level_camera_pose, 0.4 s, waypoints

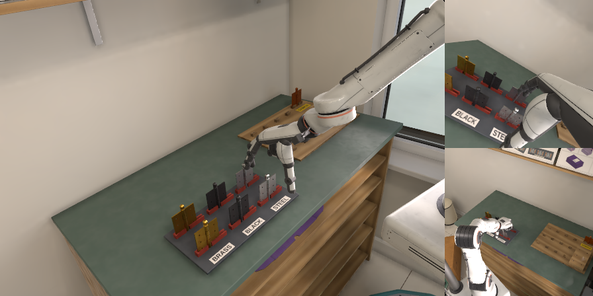R 80 566 771, -17 99 -1, -68 -11 72, 136, tips 22 -14 176, 34 145 178, 9 146 179, -14 58 89, -30 55 84. Base. Camera 671, -6 51 86, 99 11 0
R520641443483599499432489572136t500500500i500500500m500500500r500500500l500500500 B500500500

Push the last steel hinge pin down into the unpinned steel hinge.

R521631442483599499432489572136t500499499i500504499m500504499r500499504l500500501
